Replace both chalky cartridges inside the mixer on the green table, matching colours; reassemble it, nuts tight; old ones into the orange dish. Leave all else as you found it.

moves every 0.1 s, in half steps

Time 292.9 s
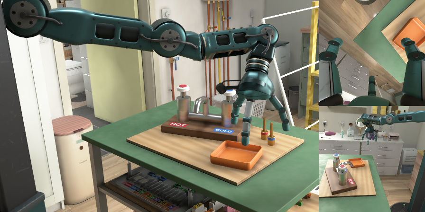C519 R559606505500600500548500588148t500416653i573542653m427542653e503542509

hold
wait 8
R503498503500500497500
R522496517502500489500t500506500i495497500m505497500
R542492535504500477500t500512500i490494500m510494500
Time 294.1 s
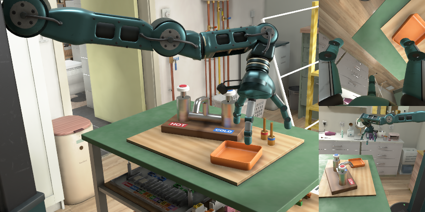C519 R562606507506600501548496588144t500420653i569540653m431540653e503541510

R546488557508508470500t500511500i490494500m510494500
R538490572511518470500t500508500i491495500m509495500
R530488578514522472500t500506500i491495500m509495500
R524486578516524476500t500505500i491495500m509495500
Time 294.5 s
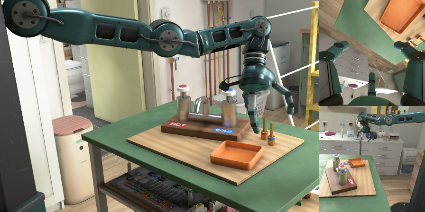C519 R570603520525597506555481581119t500431653i558534653m442534653e501543515

R518490575519526479500t500506500i491495500m509495500
R515488573520526481500t500507500i491495500m509495500
R509492570522526485500t500508500i490494500m510494500
R505490569522528487500t500508500i490494500m510494500
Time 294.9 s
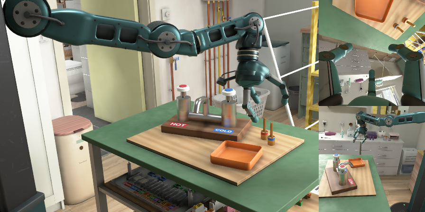C519 R574601538541590514567460563093t500441653i545526653m455526653e499544520

R501490568522528490500t500508500i496498500m504498500
R496490564522530493500t500508500i496498500m504498500
R492490563524530497500t500508500
R489492560524530500500t500502499i495497499m505497499
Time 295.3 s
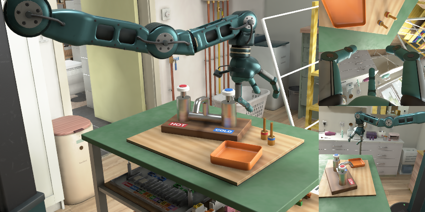C519 R573599552548586518576449540079t500451653i540523653m459523653e498546524

R488492559524528500500t500513498i481489495m519489495
R483492558523528502500t500501500i498499500m502499500
R480492555523530507500t500501500i505503501m495503501
R476492554522530509500
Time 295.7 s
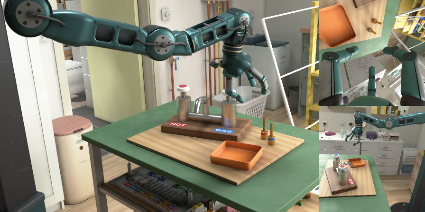C519 R569597564550584521584447513070t500454652i537521652m463521652e496548527

R472492553522530512500
R466494553519528515500
R465492551518528516500
R460492550518528519500
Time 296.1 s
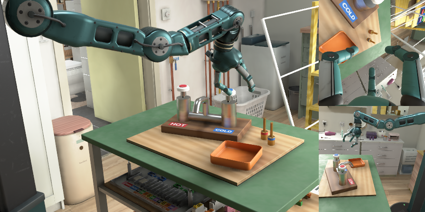C519 R562596575546586523589456488074t500454652i539523652m461523652e493549531

R456494549517526520500
R453492549515526522500
R447492547513526525500
R442492547511526526500
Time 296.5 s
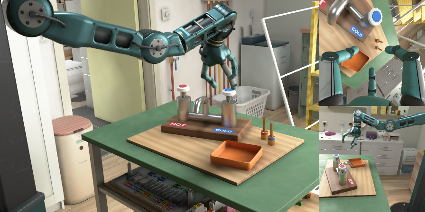C519 R551594585535591524591474467074t500454652i539523652m461523652e491551534

R437492546509526526500
R433492545506524527500
R427492542502524528500
R424492539499524528500
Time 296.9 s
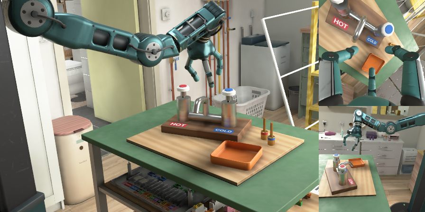C519 R536592595521595521586492450074t500454652i539523652m461523652e487554538

R420492535496524529500
R417494533492526527500
R416496527487528523500
R419498521484528521500
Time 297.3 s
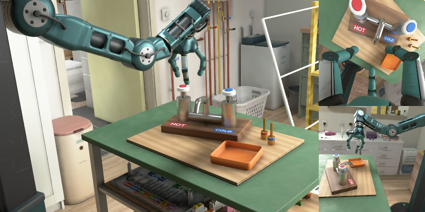C519 R521591600508599513577502436074t500454652i539523652m461523652e481558543

R424500515482528517500
R431500514481530512500
R444498520488532508500
R458496529493536505500
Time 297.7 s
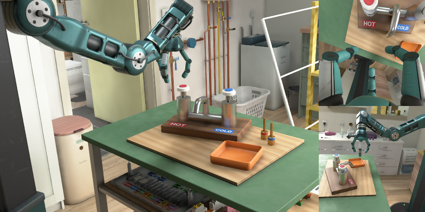C519 R505591605500600501559500419074t500454652i539523652m461523652e474562547

R466496534499538501500
R468496533500538500500
R469496529500538500500
R470496527500536500500
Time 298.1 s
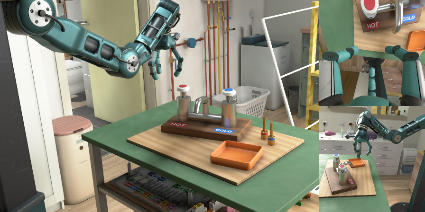C519 R498590611500600500534500406074t500454652i539523652m461523652e468565550

R476498521500530500500
R482498514500522500500
R490498505
hold
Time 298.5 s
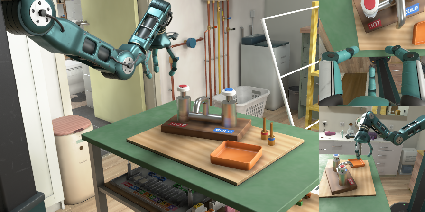C519 R495590614500600500521500402074t500454652i539523652m461523652e465567552

hold
hold
hold
B501500499
B509500490
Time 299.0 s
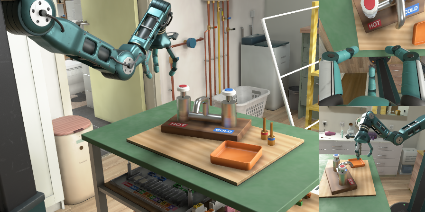C519 R495590614500600500521500402074t500454652i539523652m461523652e465567552

R501500501 B523499474
R507502504500502500500 B538499456
B550498444
B556497436
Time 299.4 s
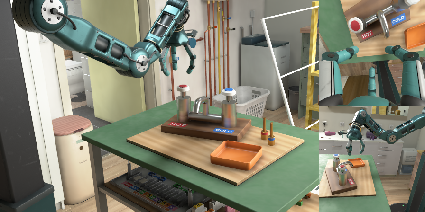C519 R516589615500600500510500400074t500454652i539523652m461523652e480567557

B557496434
R502500497 B552497441
B543498454
B528499469
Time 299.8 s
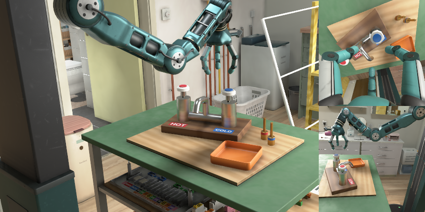C519 R553590614499600500492500400074t500454652i539523652m461523652e505567562

R491494496 B512499486
R489494500
R487494499
hold
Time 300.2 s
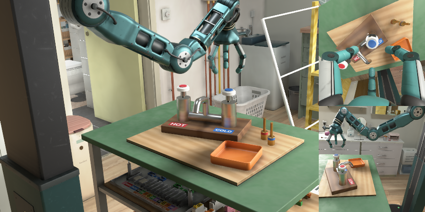C519 R556590613500600500490500401074t500454652i539523652m461523652e509567563

hold
hold
B500500500 E502501
E519508
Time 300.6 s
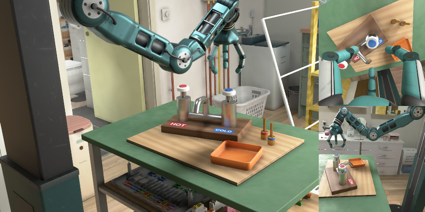C519 R557590613500600500490500401074t500454652i539523652m461523652e509567563

E545519
E570530
E577532
E560525
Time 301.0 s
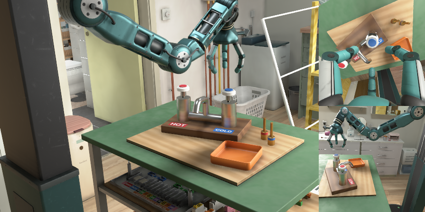C519 R556590613500600500490500401074t500454652i539523652m461523652e509567563

hold
hold
hold
hold
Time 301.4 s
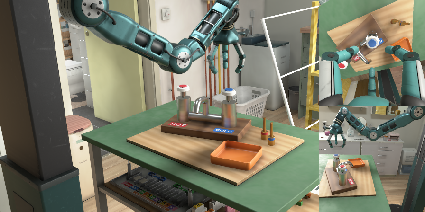C519 R556590613500600500490500401074t500454652i539523652m461523652e509567563

hold
hold
hold
R500506500e500506500
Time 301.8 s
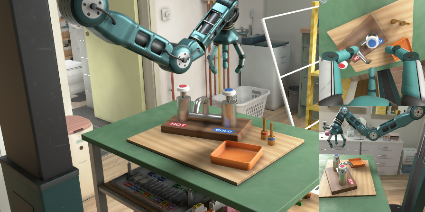C519 R556590613500600500490500401074t500454652i539523652m461523652e509567563

R500520500e500522500
R500538500e500538500
R500546500e500546500
R500542500e500544500
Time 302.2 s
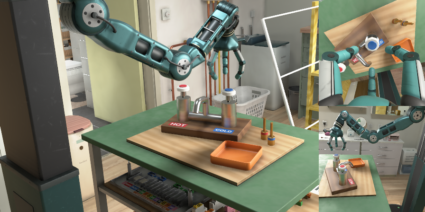C519 R556597613500600500490500401074t500454652i539523652m461523652e509574563

R500530500e500532500
R500514500
hold
hold
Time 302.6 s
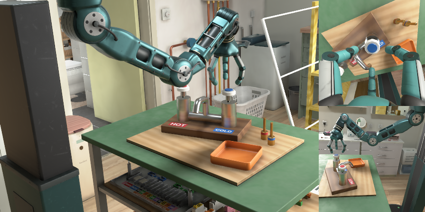C519 R556601613500600500490500401074t500454652i539523652m461523652e509578563

R504514501500504500500t500504500i496498500m504498500
R510530504500508500500t500508499i489494498m511494498
R513544504500510500500t500501500i498499500m502499500
R510548504500510500500t500506500i493496499m507496499
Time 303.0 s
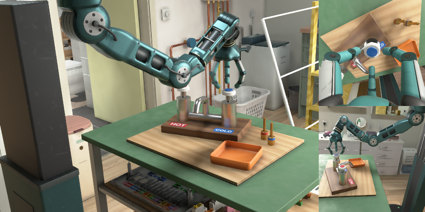C519 R558606613500600500485500401061t500460652i533519652m467519652e508579562

R506544503499510499500t500499501i503502501m497502501
R501534501499508499500
R500518500
R500506500501502499500
